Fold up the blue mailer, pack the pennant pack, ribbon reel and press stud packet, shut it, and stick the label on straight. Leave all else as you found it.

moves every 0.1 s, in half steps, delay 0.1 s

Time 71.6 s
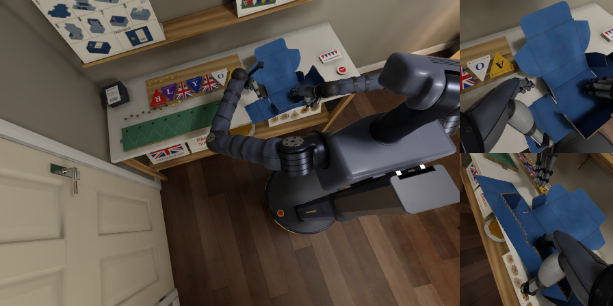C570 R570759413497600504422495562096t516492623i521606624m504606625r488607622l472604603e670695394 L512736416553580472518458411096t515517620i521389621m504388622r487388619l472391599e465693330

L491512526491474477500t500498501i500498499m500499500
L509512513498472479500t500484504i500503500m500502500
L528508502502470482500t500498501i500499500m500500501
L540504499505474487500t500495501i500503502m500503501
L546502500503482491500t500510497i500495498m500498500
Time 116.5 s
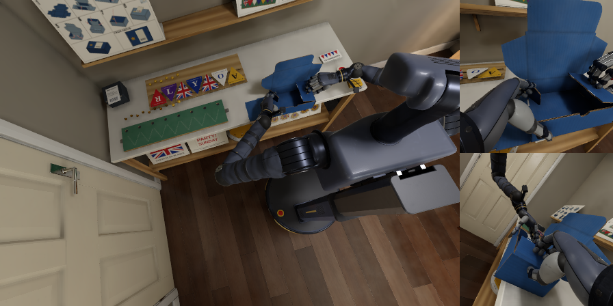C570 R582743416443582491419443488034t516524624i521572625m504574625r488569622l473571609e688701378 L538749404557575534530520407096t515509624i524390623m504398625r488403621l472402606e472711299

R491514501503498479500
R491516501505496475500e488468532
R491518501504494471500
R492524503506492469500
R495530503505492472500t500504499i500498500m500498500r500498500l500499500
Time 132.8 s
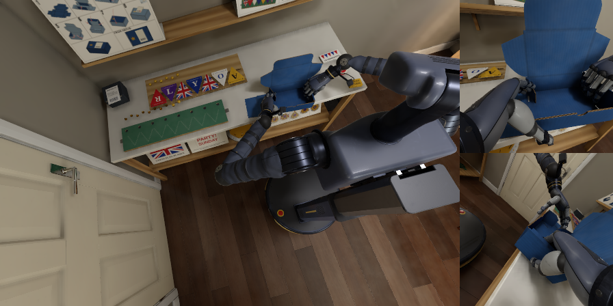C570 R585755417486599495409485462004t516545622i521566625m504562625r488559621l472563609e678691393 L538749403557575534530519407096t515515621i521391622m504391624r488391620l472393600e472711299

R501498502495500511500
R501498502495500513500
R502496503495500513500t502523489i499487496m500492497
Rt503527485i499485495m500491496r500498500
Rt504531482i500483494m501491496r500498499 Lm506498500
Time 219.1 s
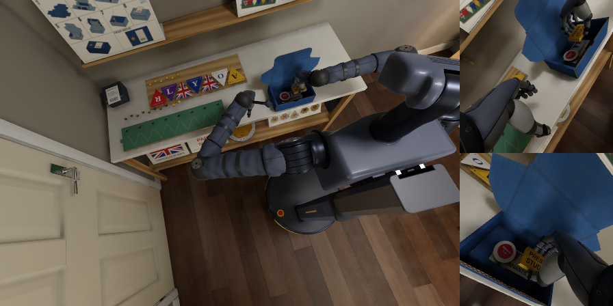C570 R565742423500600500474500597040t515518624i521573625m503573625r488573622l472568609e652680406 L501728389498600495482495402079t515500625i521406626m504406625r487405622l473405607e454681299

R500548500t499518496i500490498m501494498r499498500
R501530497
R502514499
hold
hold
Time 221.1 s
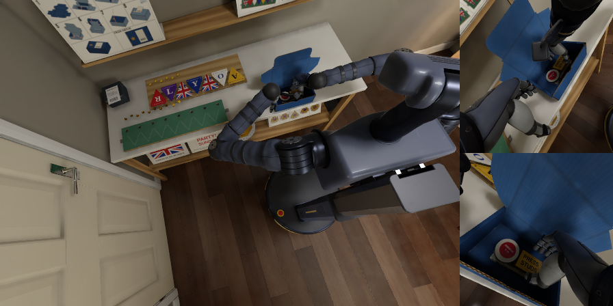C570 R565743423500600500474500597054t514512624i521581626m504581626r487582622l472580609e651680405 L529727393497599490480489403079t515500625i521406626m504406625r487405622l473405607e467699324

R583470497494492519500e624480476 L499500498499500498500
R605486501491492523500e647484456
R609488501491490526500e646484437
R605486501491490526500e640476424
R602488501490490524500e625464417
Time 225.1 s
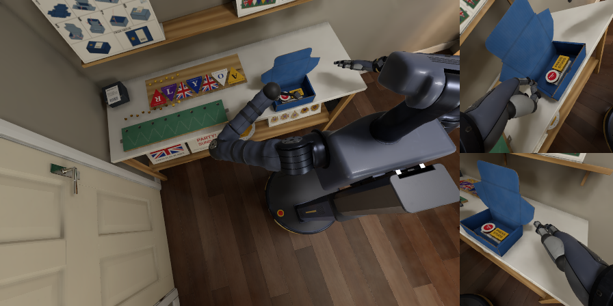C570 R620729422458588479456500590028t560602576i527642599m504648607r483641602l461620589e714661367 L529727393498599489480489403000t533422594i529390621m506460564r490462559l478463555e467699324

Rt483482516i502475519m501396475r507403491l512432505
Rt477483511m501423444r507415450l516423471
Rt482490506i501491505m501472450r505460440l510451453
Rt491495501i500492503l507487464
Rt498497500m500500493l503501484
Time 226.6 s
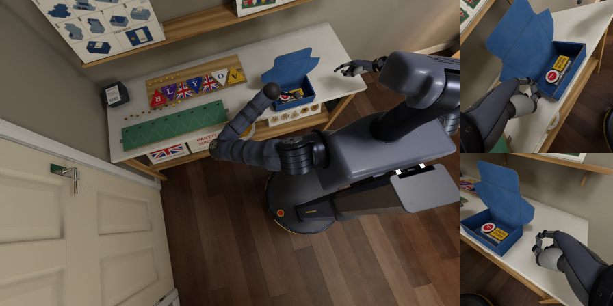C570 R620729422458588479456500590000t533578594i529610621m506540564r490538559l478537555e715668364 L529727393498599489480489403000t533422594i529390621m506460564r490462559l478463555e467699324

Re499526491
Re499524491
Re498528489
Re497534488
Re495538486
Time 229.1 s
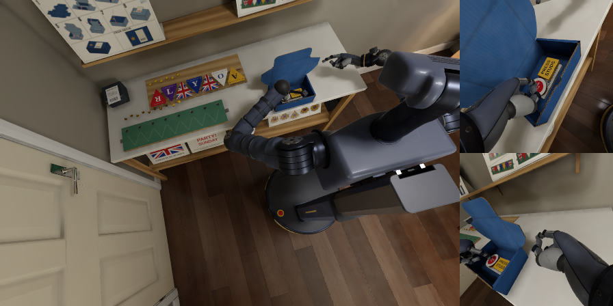C570 R607734442424555467461500592000t533578594i529610621m506540564r490538559l478537555e685716361 L543748405495598483474482405000t533422594i529390621m506460564r490462559l478463555e481709336

L501530497e500504493
R500498500 L499528496
hold
hold
L496522498
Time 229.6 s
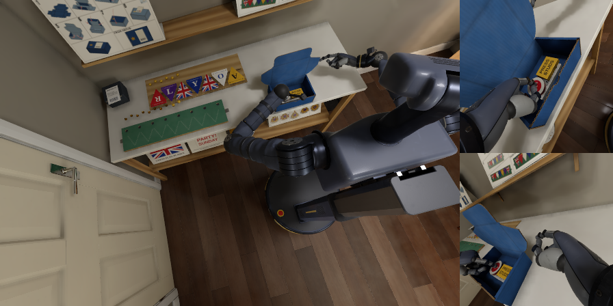C570 R604734443420550467462500593000t533578594i529610621m506540564r490538559l478537555e680719363 L544750406497599487474487404000t533422594i528390621m506460564r490462559l478463555e481710334

hold
hold
Li501500501
hold
R502504506 Li502500500
R500506507 Li502499499
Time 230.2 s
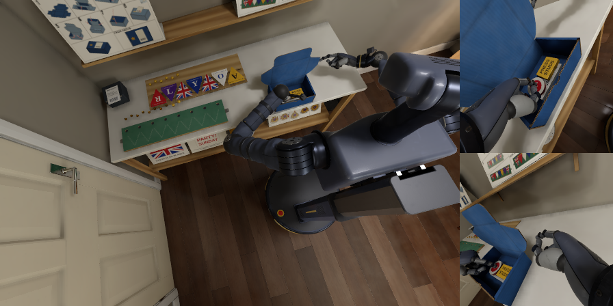C570 R604734443420550467462500593000t533578594i529610621m506540564r490538559l478537555e680719363 L543750406497599488474487404000t533422594i528390622m506460564r490462559l478463555e481710333

R500504507 Li502500500
hold
hold
hold
R461508493 Li502499499
R431512477
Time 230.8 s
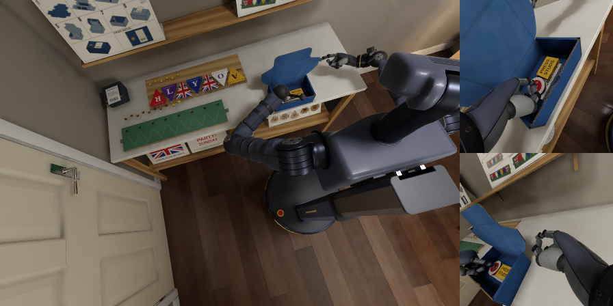C570 R604734444420550467462500593000t533578594i529610621m506540564r490538559l478537555e680719363 L543750406497599488474487404000t533422594i529390622m506460564r490462559l478463555e481710333

R445512451500506500500
R479508430500512500500
R482506420500514500500 Li501500500
R464504425500516500500i500499501
R432502447498518501500i501498501 Li501500501
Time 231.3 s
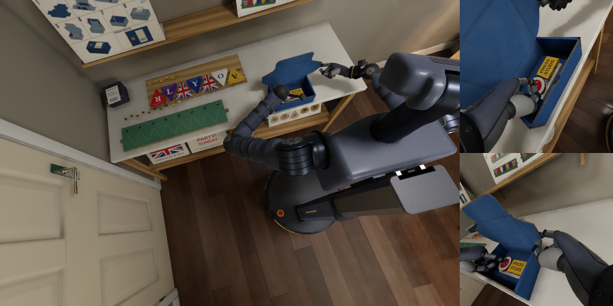C570 R593736429418551474469500595000t533578594i528613620m506540564r490538559l478537555e682723352 L543750406497599488474487404000t533422594i529390621m506460564r490462559l478463555e481710333

R412500473498516501500e435542472 Li501500501
R411502512500512500500i502494503e417538506
R424504542499506498500i503493503e423522533 Li502499500
R457504539499502498500i502494502e454508532 Li502501500
hold
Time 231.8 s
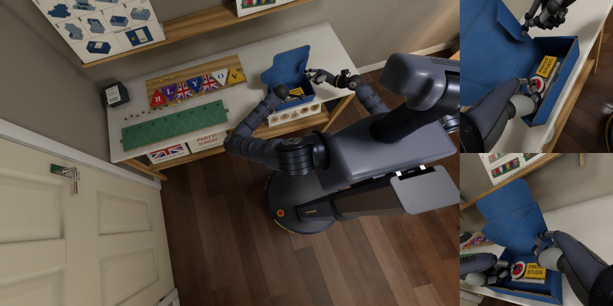C570 R574736426415550486484500599000t533578595i529609622m506540564r490538559l478537555e667731347 L543751406497599487474487404000t533422594i529386620m506460564r490462559l478463555e481710333

hold
R502500499i500502500 Li501504501
R508498483i500503499 Li501506502
R519496460i500503499 Li501507502
R536496446501498494500i500503499
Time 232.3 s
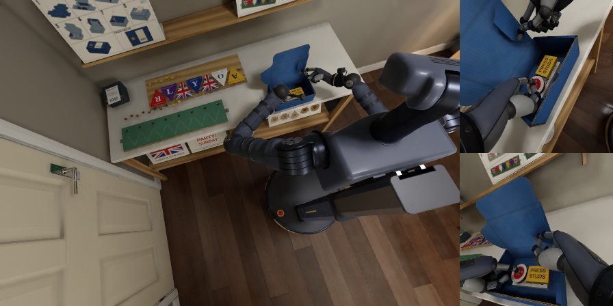C570 R573736426415550486484500599000t533578595i529606623m506540564r490538559l478537555e667731347 L543751406497599487474487404000t533422594i530386619m506460564r490462559l478463555e481710333

R549494440503496486500i500503499
R548492450501492477500
R543492463501488473500 Li500506503
R536492475501484473500 Li500507503
R530492484500482471500 L499516496
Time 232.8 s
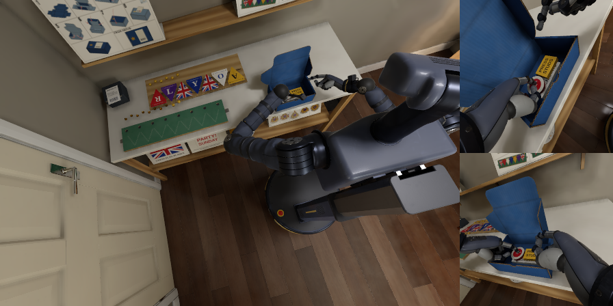C570 R585734412424563483479501598000t533578595i529610621m506540564r490538559l478537555e679728340 L543751406497599487474487404000t533422594i530386619m506460564r490462559l478463555e481710333

R514492495501482470500 L499500496i500509504
R499494503504480471500 L499480496
R495494506505478472500 L494454492493498500500i499511504
R495492503505480472500 L488432486497496495500i499502501
R495492503508480473500 L479430473499492488500i500496498
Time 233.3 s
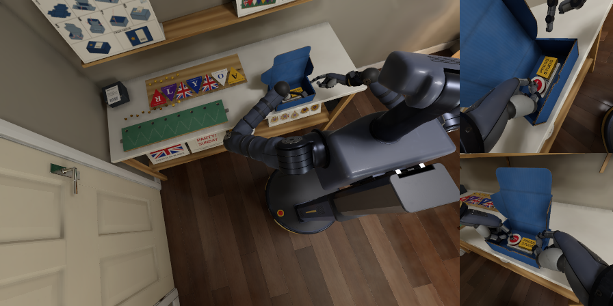C570 R589733410448581474463506593000t533578595i529610621m506540564r490538559l478537555e683722353 L543746405497599484475484405000t533422594i529396623m506460564r490462559l478463555e480709335

R493494505508478473500 L467438462499488481500i500494498
R493496505508478473500 L444460463500484476500
R491496504509480474500 L424482470501482473500
R488498503511480473500 L420492475500482471500
R488498503511478473500 L425494479500482471500
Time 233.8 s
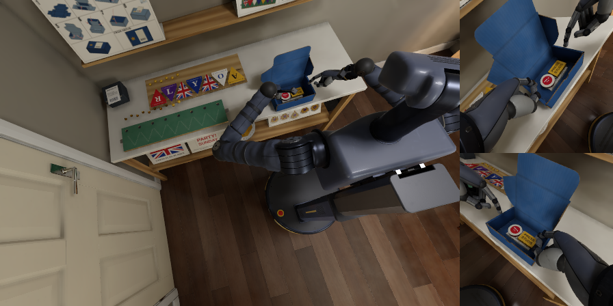C570 R589732411475593473448511584000t533578595i529610621m506540564r490538559l478537555e678717368 L532732397517598485484488402000t533422594i529391622m506460564r490462559l478463555e468703321

R488500503512478475500 L433496483501482470500
R485506503513478477500 L441498487503484469500
R475518502513480477500 L450502491503486469500
R465532505513484479500 L459504497505486468500
R465550512510488486500 L466506506505486468500e491478465
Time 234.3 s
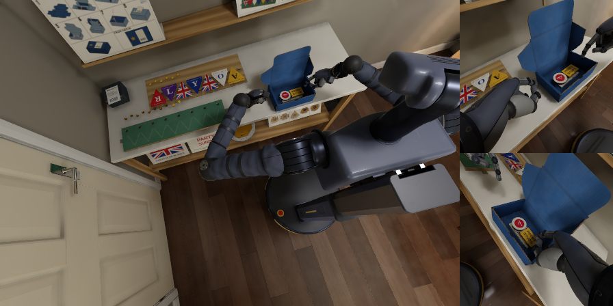C570 R585733412503598482435516574000t533578595i529610621m506540564r490538559l478537555e670714378 L515731393546589492497492400000t533422594i529391622m506460564r490462559l478463555e459692299

R470564516506492491500 L470510516505488468500e498494479
R482562512 L473510531507490468500e511522495
R492552506 L473512545507490468500
R498542501 L475512559506492467500
R500534500 L479512568506492467500
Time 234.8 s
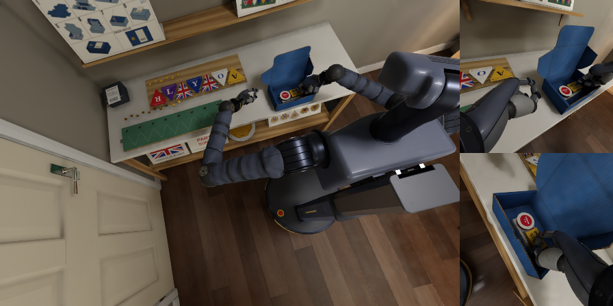C570 R579748415512598487431518570000t533578595i529610621m506540564r490538559l478537555e663716378 L508733400571571503506498400000t533422594i529391622m506460564r490462559l478463555e460694295

R503526498 L495510578506492469500
R504524499497500495500 L512512581504494473500
R503522501i500499500 L511510555502498484500
L503506522
L498502504500498500500
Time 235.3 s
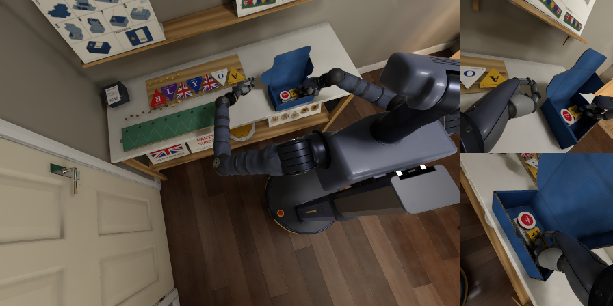C570 R578750416509599490430513571000t533578595i529610621m506540564r490538559l478537555e665718376 L508734418586550509511500401000t533422594i529391622m506460564r490462559l478463555e471709310

Ri499499501
hold
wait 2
Ri500499501
L496504505
L497504507
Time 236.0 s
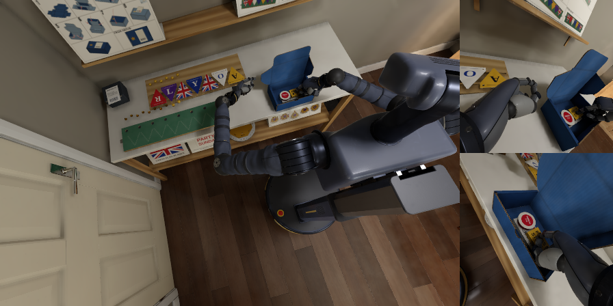C570 R578750415509599491430513571000t533578595i528610621m506540564r490538559l478537555e665718376 L508734418586550510512500401000t533422594i529391622m506460564r490462559l478463555e471709310

hold
hold
Ri501500500 L537508511500498500500
L571514515500494500500
L571512488498490501500
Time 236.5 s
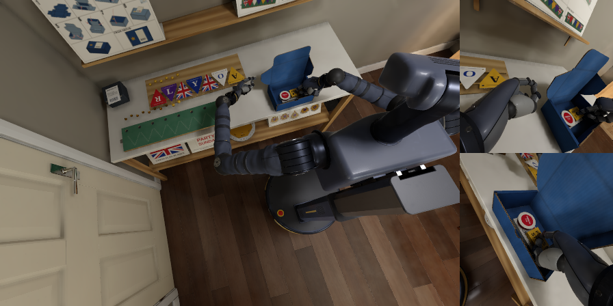C570 R578750415509599491430513571000t533578595i529610622m506540564r490538559l478537555e665718376 L510735419586550511512500401000t533422594i529391622m506460564r490462559l478463555e471710311

L556508454498486501500
L558504443500484500500
Ri499500500 L571502454501484497500
L582500485501484497500i501502501
L587500518500484500500i502505502
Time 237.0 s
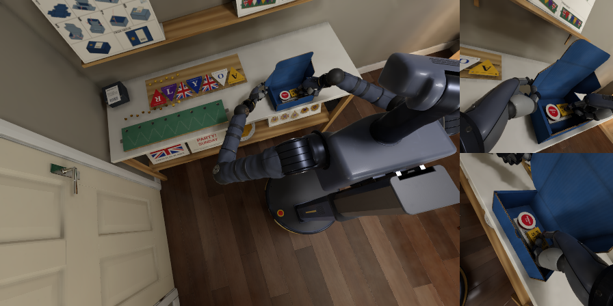C570 R578750415509599491431513571000t533578595i528610622m506540564r490538559l478537555e665718376 L528736410583551522526500403000t533422594i527386620m506460564r490462559l478463555e470710299

L569502555500486500500i503507502
Ri501499500 L545504576500492500500i503507502
L518506558498496501500i503503501
Ri501496501 L502504525i502501500
Ri500495501 Li501498500
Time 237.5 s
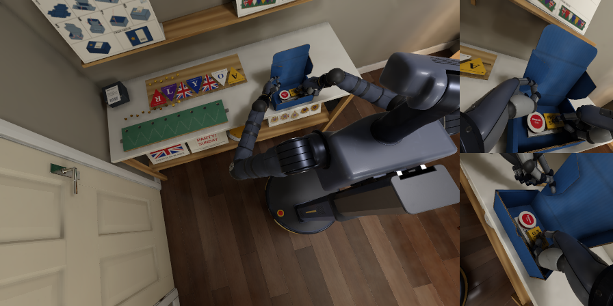C570 R579751416509599490431513571000t533578595i529613620m506540564r490538559l478537555e665718376 L543736421580550532536500407000t533422595i529394622m506460564r490462559l478463555e486723307

L498502501i500498499
Ri501496501 L503500483i500497499
Ri500493503 L505498458i500495498
L499496435498502504500i500496499
Ri500493504 L491494424495504511500i500497499
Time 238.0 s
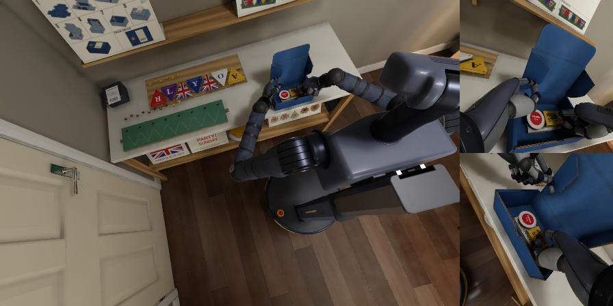C570 R578751416509599490431513571000t533578595i529613619m506540564r490538559l478537555e665718376 L543736416580551532537500407000t533422594i529393622m506460564r490462559l478463555e486724303

Ri500492504 L484492431491508518500i500498499
Ri500493503 L482492445487512523500i499499500
Ri500491503 L482492459486516526500i499500500
R503518498 L484490470486516526500
R504502502i500491503 L489476483495514528500
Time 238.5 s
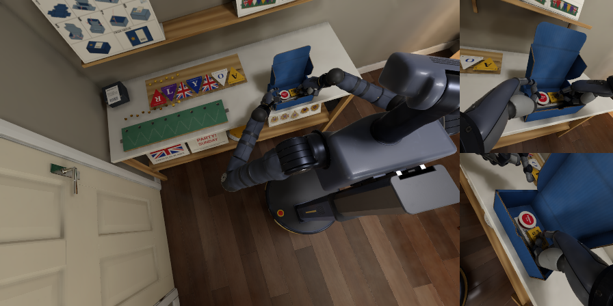C570 R578750416509599491431513571000t533578595i529612620m506540564r490538559l478537555e665718376 L539734399572567521529498404000t533422594i529389621m506460564r490462559l478463555e476716294

R505484507i500491503 L493458497506512530500
R509458506492500496500i499491503 L498450504511510531500
R517434500494502502500i499499500 L499448503513510530500
R532428490494506509500i500505499 L501450502514508531500
R546436486493506514500i500506498 L505450504516506530500
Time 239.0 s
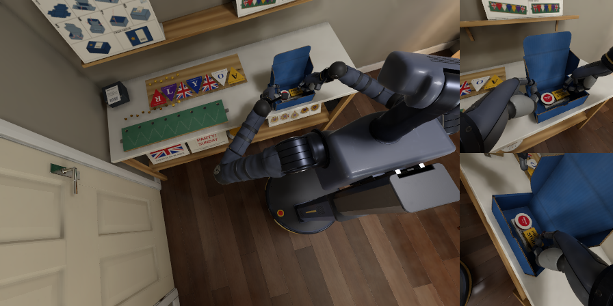C570 R580742416510599487431516571000t533578595i529603623m506540564r490538559l478537555e664715380 L536724397553583517518509402000t533422594i529390621m506460564r490462559l478463555e471710301

R562458502496492515500 L507452507516504530500
R575478524502474511500i500502499 L511454509516502530500
R578490536506468508500 L516456516516502530500
R575492539506468508500 L520458523516500530500
R566490537507466510500 L526458528518498529500
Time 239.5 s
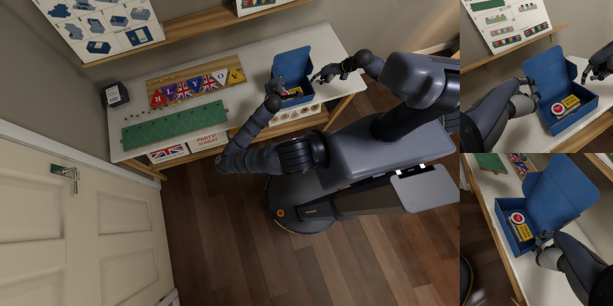C570 R597732419501599487421509561000t533578595i529609621m506540564r490538559l478537555e682708376 L538711399527592529509528404000t533422594i529390621m506460564r490462559l478463555e472710313

R556490537505466511500 L533458533518496529500
R544492536505468511500 L539460539518496529500
R532494536505468511500 L541464542518494526500
R518496541505468511500 L526476528511496517500
R506494552508468512500
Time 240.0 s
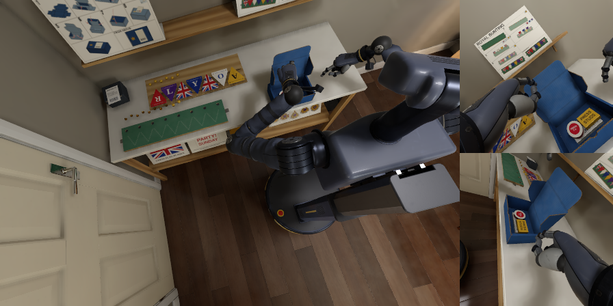C570 R611729429494599491406497534000t533578595i529610621m506540564r490538559l478537555e692702374 L546700410501589545503545411000t533422594i529390621m506460564r490462559l478463555e485712336

R495494567511468512500
R486496579512470514500
R482498590512472514500 L500502500
R482500590512474514500
R486500558508484509500
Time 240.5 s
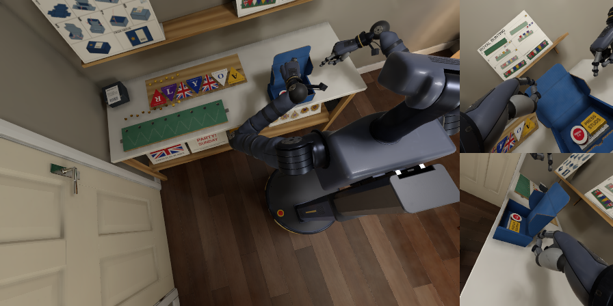C570 R609728449483598497402483505000t533578595i529610621m506540564r490538559l478537555e678701386 L547699411499589546502546411000t533422594i529390621m506460564r490462559l478463555e486712338

R495500521
hold
R502500499502500499500
hold
R500500500
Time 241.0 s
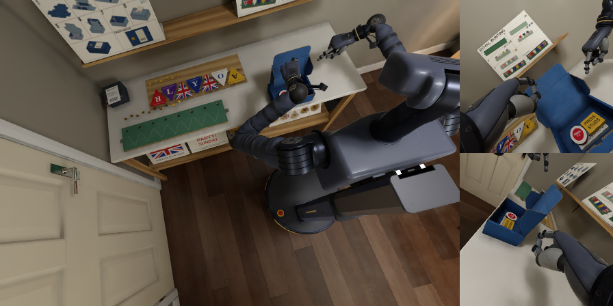C570 R607728456479598499402479497000t533578595i529610621m506540564r490538559l478537555e672699391 L547699411499589546502546411000t533422594i529390621m506460564r490462559l478463555e486712338

hold
L501498497
L502496496
hold
L500500500
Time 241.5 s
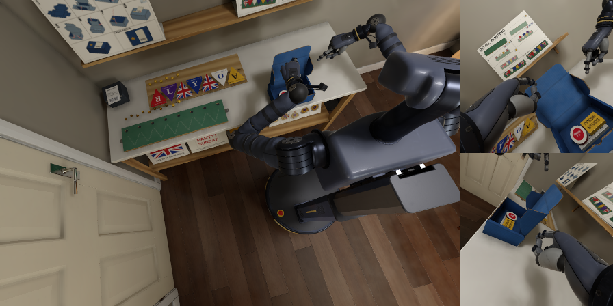C570 R607728456480598499402480497000t533578595i529610621m506540564r490538559l478537555e672699391 L547699411499589546502546411000t533422594i529390621m506460564r490462559l478463555e486712338

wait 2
Li500499500
Lt508496499i500491496m500502512r500501503
Lt517489495i499480488m499487545r499500528l501503508
Lt520482489i498476484m499437560r496466559l495489538
Lt514479481i498478482m499390525r493408545l484447547
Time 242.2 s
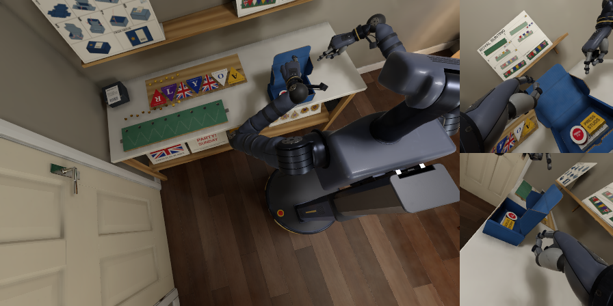C570 R607728456480598499402480497000t533578595i529610621m506540564r490538559l478537555e672699391 L547699411499589546502546411000t546415593i528375613m505457597r490466578l479465561e487712338

Lt507484481r493399509l480419522
Lt500491488i500494493r496436483l486431494
Lt498497498i500497497m500489491r499480487l496467483
Lt498499501m500493492r500492492l501489490
R487504506501498504500 L509508506503500501500m500494494r500494494l501494494
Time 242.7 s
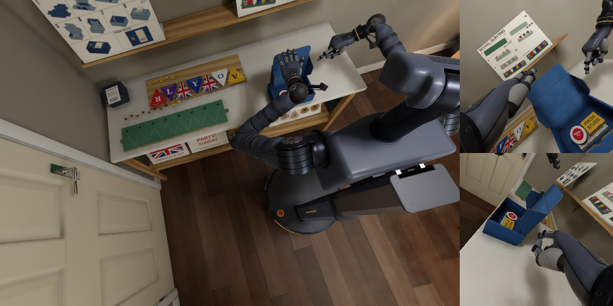C570 R607728456480598499402480497000t533578595i529610621m506540564r490538559l478537555e672699391 L547699411499589546502546411027t556396574i527356597m504352607r483362604l459382590e486712338

R460516523500490510500 L530528523510502500500r500495495e514514495
R435524532498484516500 L544544540514504500500t501501500l500499499e520520494
R420524521498482516500 L534548554514504500500t501501500i500500499r500498499
R416520504497484514500 L517542556510504500500t500501500
R416512490497486509500 L502528549t499500500i500500499
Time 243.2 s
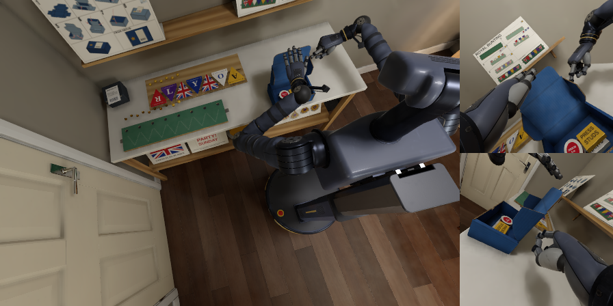C570 R592733461469595494406469486000t533578595i529610621m506540564r490538559l478537555e657697397 L554708421499584554500554416030t556396574i527357597m504346602r482355597l460377585e490716338

R416508480496488508500 L495518535t500499500
R417506474493490505500 L495516518t499499500r500500499
R430504472494492502500 L499516498t500499500i500500501r500501500
R466498475 L504510478
R495498479 L510506464
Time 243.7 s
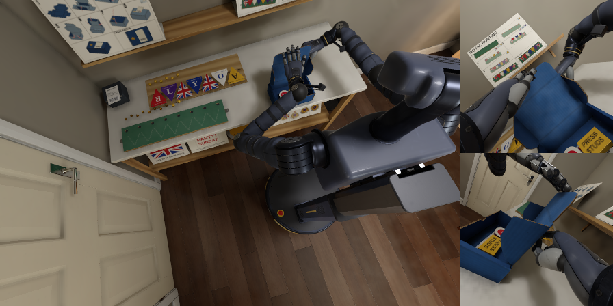C570 R571734455465593486410463478000t533578595i529610621m506540564r490538559l478537555e640696399 L554713426500583555499555417030t556396574i527356596m504346602r482356597l460377585e491717337

R508498483 L511506463i500501500r500501501
R504498488 L511510466i500500499e498508482
R500500493 L509516470i500501501r500501502e498508482
R501502497 L507524468m500500499e499512477
L508530466m500501501r500502502e500514471
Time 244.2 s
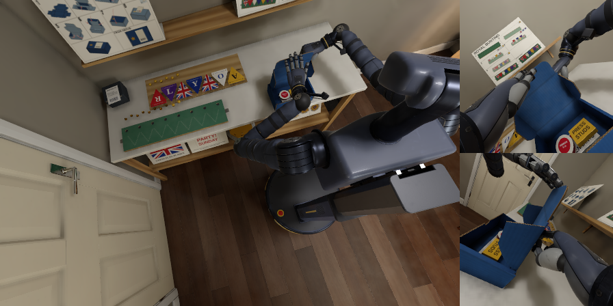C570 R572734451465593487410463478000t533578595i529610621m506540564r490538559l478537555e644700397 L557715417500582557499557418031t555396574i527355594m504345600r482353595l460377585e491719332

R502500499 L508536466i500503504r501503504e500514468
R501500497 L507544468e499514467
R501502497 L507552471i500505506m500504505e499512467
R502502499 L506560477m500505506r500507509e500512468
R500502500 L502568484i499506507r500509511e500510471
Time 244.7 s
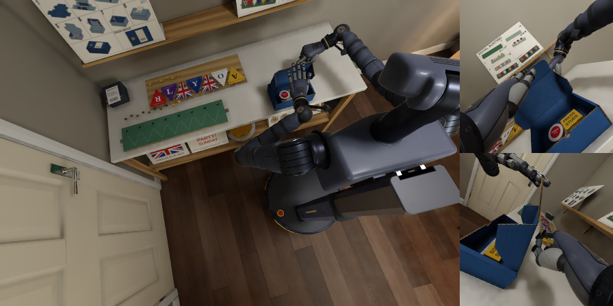C570 R572734450465593487410463478000t533578595i529610621m506540564r490538559l478537555e645700396 L559721407500580560498560420033t555396574i528354594m504341594r482348589l460377585e491723323

R500504500 L501570494i498505506e500508476
L498558501m500506507r500508510e500504483
R499500496499500498500 L498552504m500506507r500508509e499502488
R500500493 L499544506i500499498m500506507
R501500497499500498500 L498526504i500497496
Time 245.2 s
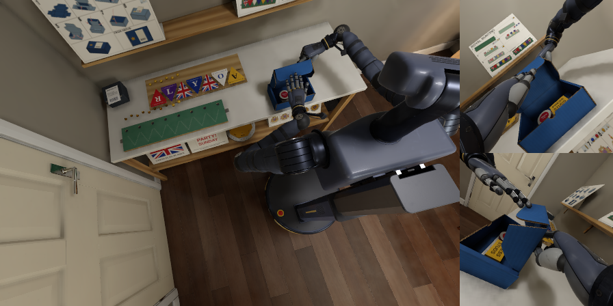C570 R572734450466593486409464479000t532578594i529610621m506540564r490538559l478537555e645701396 L560736405500582557499557418027t555396574i526360601m505348603r482357600l460377585e491725316

Lr500504504
R498500501 Lm500503503
Lr500502502
Lm500502502
hold
Lm499501502r500501501
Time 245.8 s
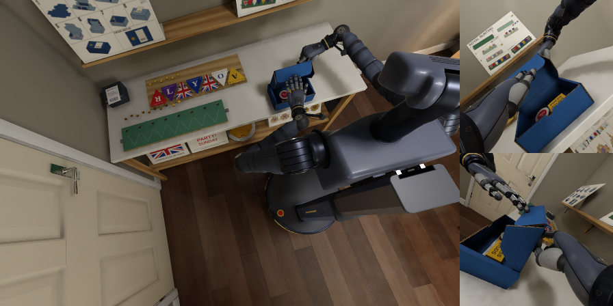C570 R572734449466593486409464479000t532578594i529610621m506540564r490538559l478537555e646701396 L560737405500582557499557418028t555396574i526357597m505348604r482359601l460377585e491725315

Lm499501501r500501500
R499498498 Lr501500500
R498498497 Lm500501501r500499499
Lm500502502
Lr500499499
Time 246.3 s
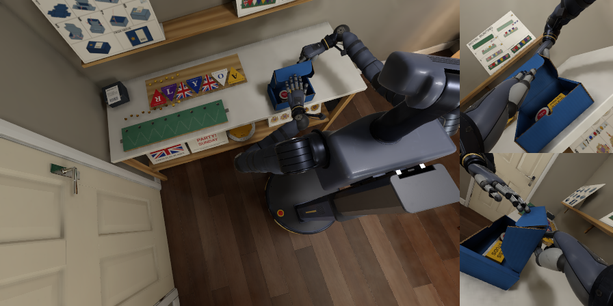C570 R572734449466593486409464479000t532578595i529610621m506540564r490538559l478537555e646701396 L560737405500583556499556417029t555396574i526357597m504346602r483357599l460377585e491725315

hold
Lr500499499
R499500488498498494500 L502514489
R499502474497496488500t501500500 L509528470
R498504465493498483500 L512540460
R495508465492498481500 L510546462m499504505
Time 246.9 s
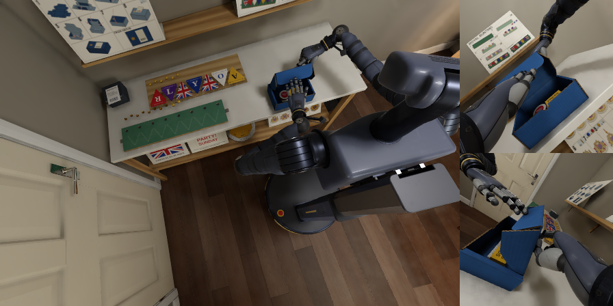C570 R572734445472595483408469478000t532578595i529610621m506540564r490538559l478537555e646702395 L561741401500583556499556417029t555396574i526357597m504346600r483355598l460377585e491726312

R496514469494498485500 L508552466e501504470
R497518471497502488500e514508493 L507554471m500505505e502504474
R499522474503504493500i502500500 L506554477e504504478
R501522477506506498500 L504552481m500505505e506504481
R503524479508510502500i503500500 L505548482e506504484
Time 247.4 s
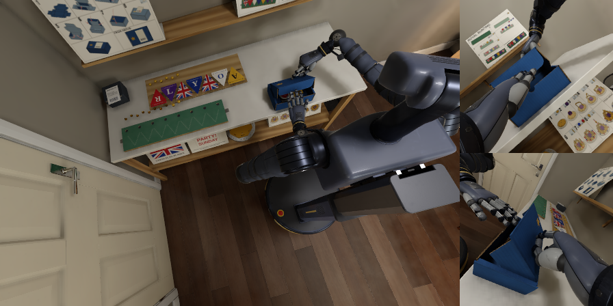C570 R572738438482597482404478481000t533578595i527610621m506540564r490538559l478537555e650704393 L563754393500582557499557418028t555396574i526357597m505348603r483355598l460377585e493727304

R504524481509510503500 L505540482
R504518488507506503500 L504526488m499501501
R501510494 Lm499499500
Lm499498499
Ri503499501
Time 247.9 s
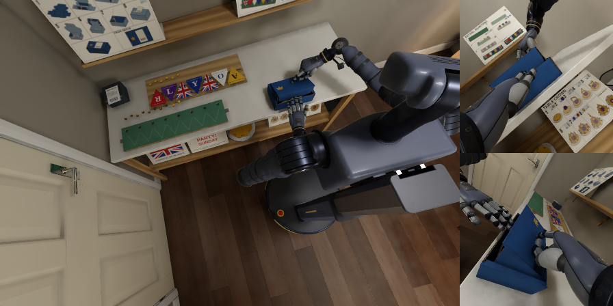C570 R572741435478597488404476486000t533578595i528611621m506540564r490538559l478537555e656709388 L564761390500583556499556417027t555396574i526357597m504350606r483355598l460377585e494728300

Lm499500500
Ri503498501 Lm500500499
Lm500499498
Ri502498500
L501498494m500496495
